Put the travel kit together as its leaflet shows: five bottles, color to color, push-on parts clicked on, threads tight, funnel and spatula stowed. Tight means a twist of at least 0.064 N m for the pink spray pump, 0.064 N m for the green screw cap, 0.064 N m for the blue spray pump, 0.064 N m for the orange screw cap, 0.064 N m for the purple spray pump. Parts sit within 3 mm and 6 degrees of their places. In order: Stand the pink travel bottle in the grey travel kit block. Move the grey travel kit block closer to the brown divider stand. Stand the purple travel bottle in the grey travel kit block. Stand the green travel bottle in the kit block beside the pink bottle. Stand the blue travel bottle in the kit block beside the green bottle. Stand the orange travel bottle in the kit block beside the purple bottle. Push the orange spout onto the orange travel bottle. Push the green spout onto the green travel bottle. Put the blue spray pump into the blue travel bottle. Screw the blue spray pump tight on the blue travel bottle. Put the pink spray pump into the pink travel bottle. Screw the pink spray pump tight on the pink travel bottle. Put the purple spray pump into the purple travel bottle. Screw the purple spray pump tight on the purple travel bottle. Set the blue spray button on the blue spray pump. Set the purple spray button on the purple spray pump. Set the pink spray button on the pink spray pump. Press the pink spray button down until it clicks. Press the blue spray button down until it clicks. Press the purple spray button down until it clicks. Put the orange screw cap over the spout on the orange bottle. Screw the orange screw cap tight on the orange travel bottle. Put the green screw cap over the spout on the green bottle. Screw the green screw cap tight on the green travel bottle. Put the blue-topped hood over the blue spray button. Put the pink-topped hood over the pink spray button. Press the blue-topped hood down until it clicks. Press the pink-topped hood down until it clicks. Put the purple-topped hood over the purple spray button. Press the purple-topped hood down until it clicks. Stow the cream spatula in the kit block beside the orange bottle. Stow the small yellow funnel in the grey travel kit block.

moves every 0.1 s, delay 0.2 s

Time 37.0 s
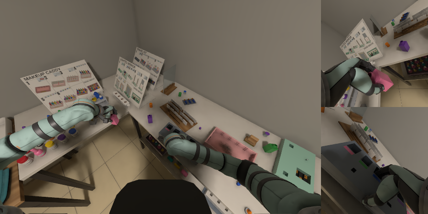C547 R533650317500600500567500575057t512505604i519574605m506574605e586613271 L437621342500600500482500402027t512481604i519442605m505441605e381577265 E500545

R502503498502500500500e502501497
R502509498e503502494
R502509498502500501500e502502495
R502506498502500501500e503502496
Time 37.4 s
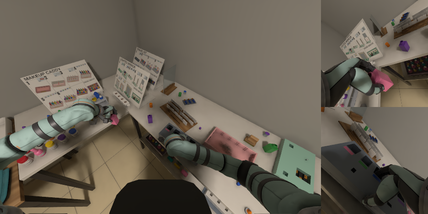C547 R533652317500600501566500575057t512505604i519574605m506574605e586613271 L437621342500600500482500402027t512481604i519442605m505441605e381577265 E500545

R502504498502500500500e501503495
R501502498e499503495
R500500498e498503495
R500500499e498503496
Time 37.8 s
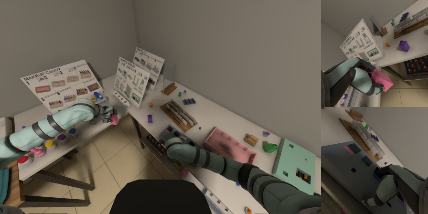C547 R533657317499600503566499575057t512505604i519574605m506574605e587614269 L437621342500600500482500402027t512481604i519442605m505441605e381577265 E500545

R500500499e498502498
R500503498500500500500t503533494i499483499m500483497e499501499
Rt501511500i500494500m500494500
R500503498t500499500i500501500m500501500
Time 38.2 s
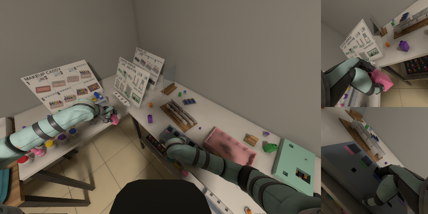C547 R533657318498600503566499575057t512505604i519574605m505575605e586615268 L437621342500600500482500402027t512481604i519442605m505441605e381577265 E500545

Rt500498500i500501500
Rt500498500i500501500m500501500
Rt500498500i500501500m500501500
Rt500495499i500505500m500505500
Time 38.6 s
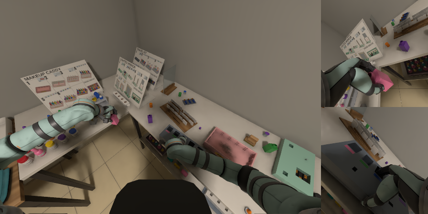C547 R533658317499600503566499575062t512503604i520577605m506577605e587615267 L437621342500600500482500402027t512481604i519442605m505441605e381578265 E500545

Rt500490499i500512499m500512500
Rt500492500i500509500m500510500
Rt501496500i500503500m500504500
Rt501501501i500497501m500498500 Li500507499m500506498
